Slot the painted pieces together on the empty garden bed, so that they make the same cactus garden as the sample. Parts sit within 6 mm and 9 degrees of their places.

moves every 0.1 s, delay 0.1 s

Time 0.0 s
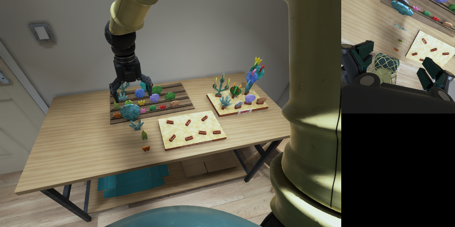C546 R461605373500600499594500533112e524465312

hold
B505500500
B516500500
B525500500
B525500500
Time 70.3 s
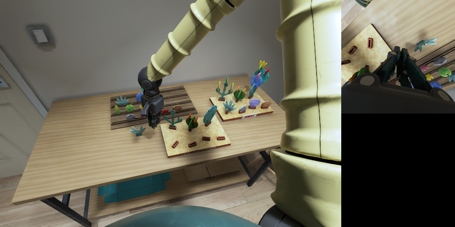C546 R480642375500600500417500556004e558494350

R513489510500483500500e529506502
R513489511500483500500e528507501
R514489512500483499500e528507500
R513491510500487499500e523506500
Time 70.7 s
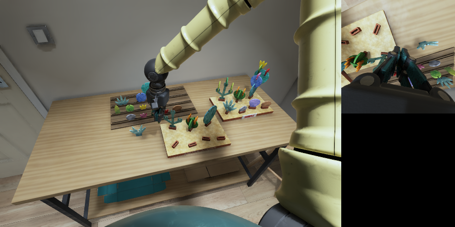C546 R487636380500600500404500529004e571497350

R510495508500492500500
R506499505501496500500
R502502503
hold
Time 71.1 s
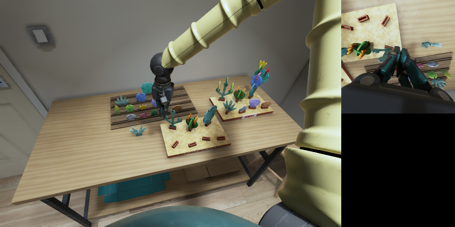C546 R490635383500600500402500522004e575499350

hold
hold
hold
hold
hold
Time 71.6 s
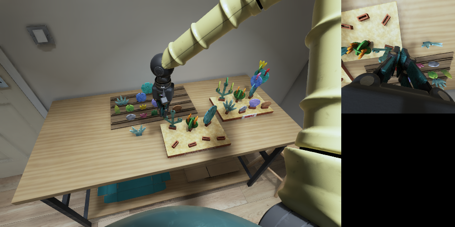C546 R490636383500600500402500522004e575499350

hold
R502500506
R503501513
R503505515
R502509512
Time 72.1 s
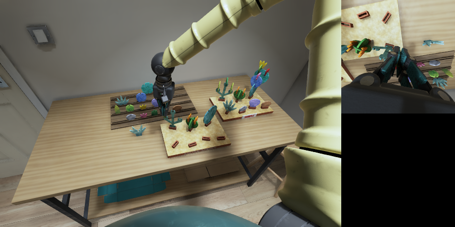C546 R491636386500600500402500522004e575501352

R501510507
R500510501
R499509499
R499507499
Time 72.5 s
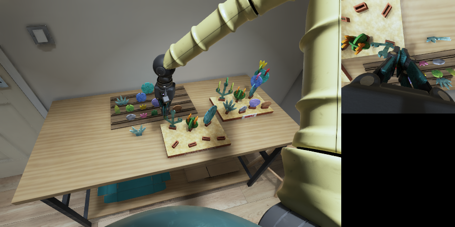C546 R491641389500600500402500522004e574503354

R500504500
hold
hold
hold
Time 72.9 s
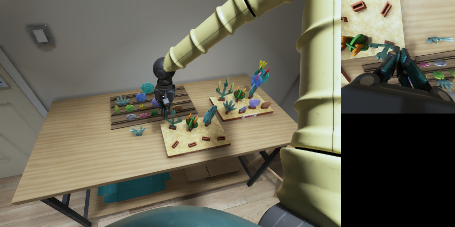C546 R491642389500600500402500522004e573503354

R499504500
R499507500
hold
R500501499
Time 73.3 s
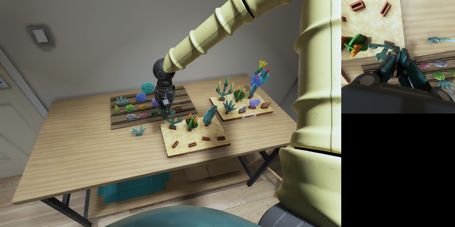C546 R491644389500600500402500522004e572504355

hold
hold
hold
R500500500499500500512
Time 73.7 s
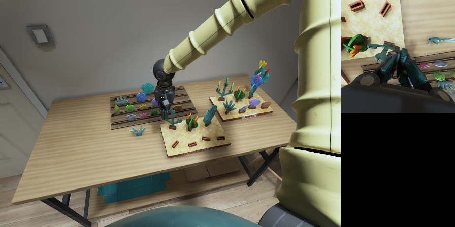C546 R491644389500600501402500522004e572504355

hold
hold
hold
hold
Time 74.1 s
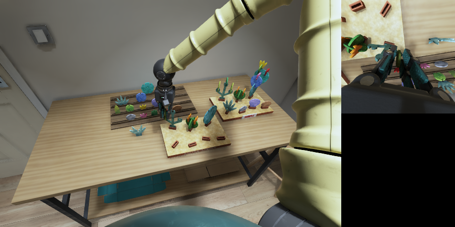C546 R491644389500600500402500522018e573504355

R500500500
hold
hold
hold
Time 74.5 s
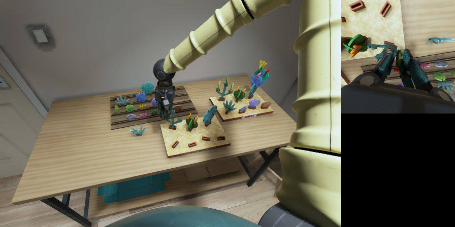C546 R491644389500600500402500522018e573505355

R499496499
R499490500
R500477500e510492491
R499467500e512488488
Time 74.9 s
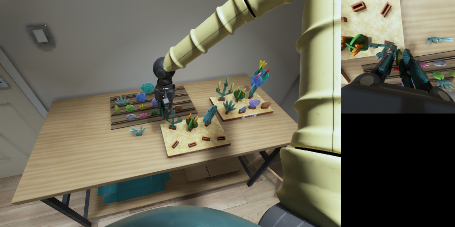C546 R491637389500600500402500522018e575502353

R491471502500502500500e502490492
R481484506500505499505e487495500
R466496513500511499500
R456504517500516500508
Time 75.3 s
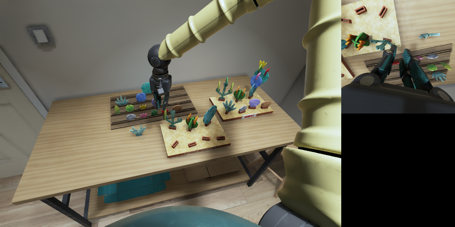C546 R483631392500600500405500530023e569500352

R455507516500518500500
R459508514500518500503
R462509514501518501500
R463510514501518501500
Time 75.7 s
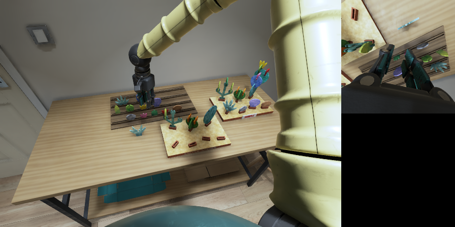C546 R465634399500600500416500555030e549502356

R465510513500518501500
R467509512500517501500
R468508512501517500500e467512504
R467509513501517500500e466513503
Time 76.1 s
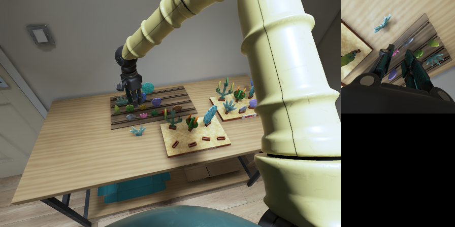C546 R450638405500600499434501575030e533507359

R465510513501517501500
R463510513500517501500
R462511514500517500500
R463512514501517500500
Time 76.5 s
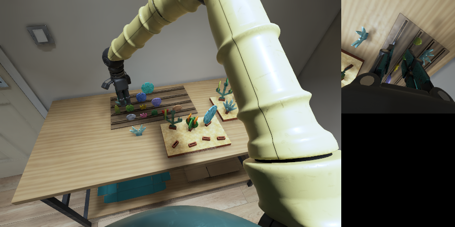C546 R434643411500600499456501590030e516514360

R465512513501514501500
R469511511501511501500
R477510508501508500500
R485508505501505500500
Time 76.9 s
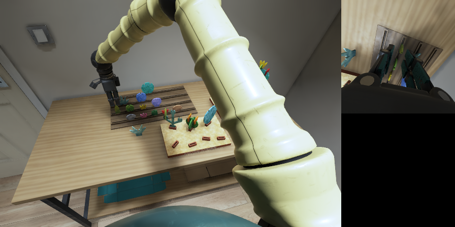C546 R421648416500600500473500596030e503523359

R492506502
R497503502500501501500
hold
hold
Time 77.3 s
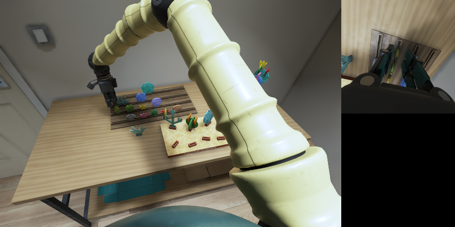C546 R418650417499600499475500597030e501525360

R500500499
hold
hold
hold
R504504501
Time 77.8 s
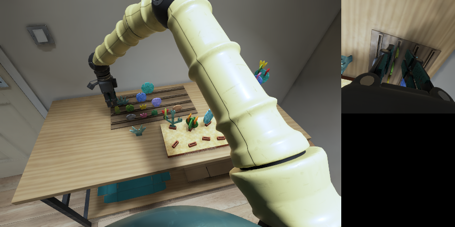C546 R418650417499600500475500597030e501525360

R508510501
R507519501
R504525501
R501524500
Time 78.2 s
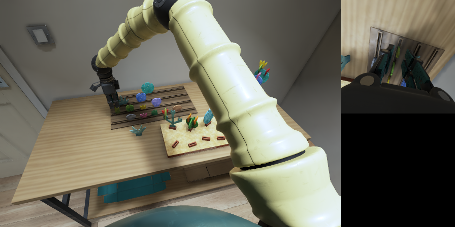C546 R421656417499600499475500597030e501529362

R500519500501500500500
R501513499
R500508500
hold
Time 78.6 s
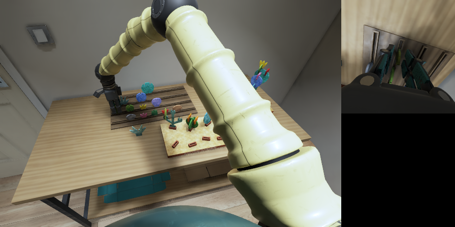C546 R421664417499600500475500597030e500532363

R500501499
R500500499500500500470
hold
hold
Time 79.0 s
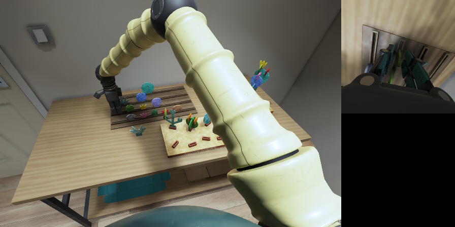C546 R421664417499600500475500597014e499533363

hold
hold
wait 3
R500496500e503499501
R500492500e504496500
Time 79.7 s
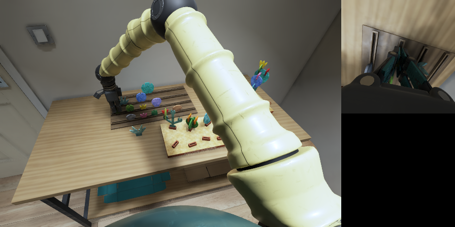C546 R421664417499600500475500597004e500532363

R502486499e505491499
R505481497500498500500e508485497
R514475493500495500500e517478497
R525473489500493500500
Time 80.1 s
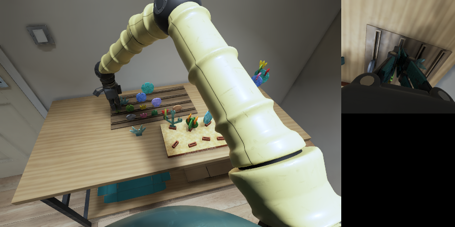C546 R424656415499600500471499596004e505526362

R534472486500490500500
R540474483499487499500
R544475481499485499500
R547476480499484499500
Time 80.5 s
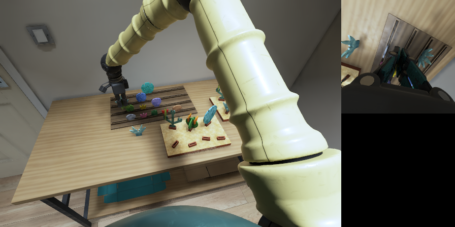C546 R438646409499600501457499590004e521511359

R545477480499484499500
R542480481499484499500
R541481482499484499500e547483493
R542480482499484499500
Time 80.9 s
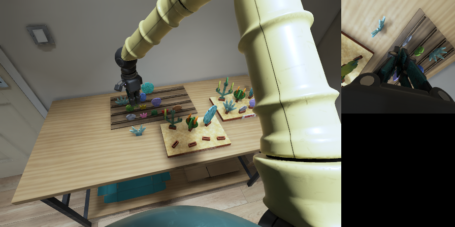C546 R457636401499600501436499577004e541500355

R544479481499483499500
R544480480499483499500
R544480481499483499500
R545480481499483499500
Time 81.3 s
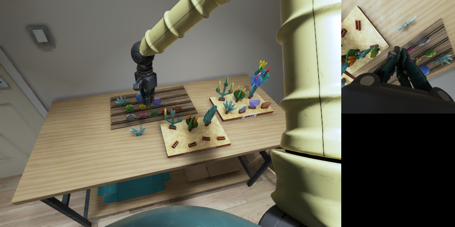C546 R479626392499600500417499556004e563494349

R546483480499484499500
R546489479500485499500e554499483
R544499481500486499500e549504487
R539510484499488499500e538507491
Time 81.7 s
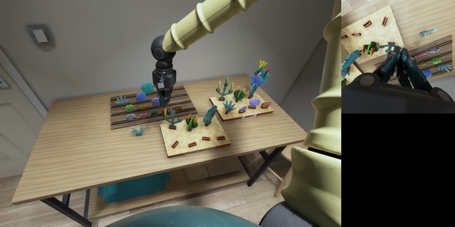C545 R498622383499600501406499535004e586493341

R528521488499490499500
R517527492499492499500
R509525496500494499500
R504520498500496500500
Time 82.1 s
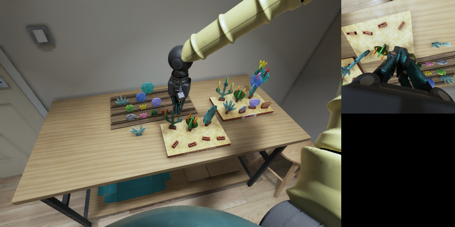C546 R507630379500600499403500524004e592497342

R501512499
R500507500500499500500
hold
hold
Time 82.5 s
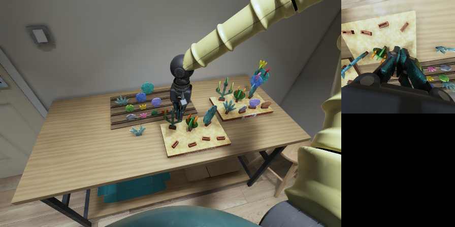C546 R507635379500600499402500521004e591498344

hold
hold
hold
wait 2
R501500507
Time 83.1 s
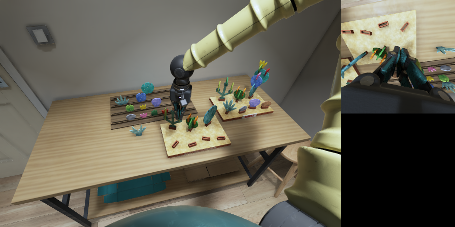C546 R507635379500600499402500521004e591498344

R502501514
R502505514500501500500
R502509511
R501511506
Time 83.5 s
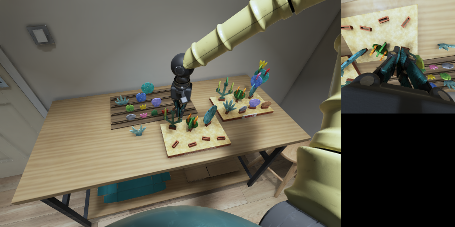C546 R508637384500600499402500522004e590501346

R500511502
R499509500e498505505
R499507499
R500504499
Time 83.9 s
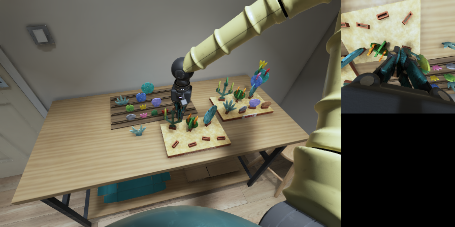C546 R508642385500600499402500522004e589503348

R500501500
hold
hold
R500503500
R500506500
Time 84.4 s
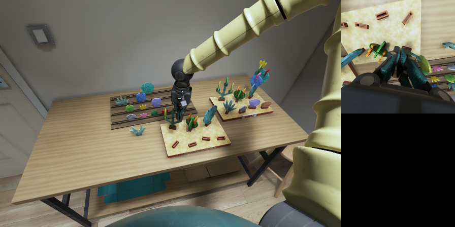C546 R509643385500600500402500522004e589503349

R499505500
hold
hold
hold
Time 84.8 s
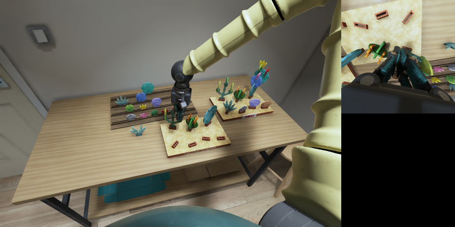C546 R508644385500600500402500522004e588504349

R500501500500500500512
hold
hold
hold
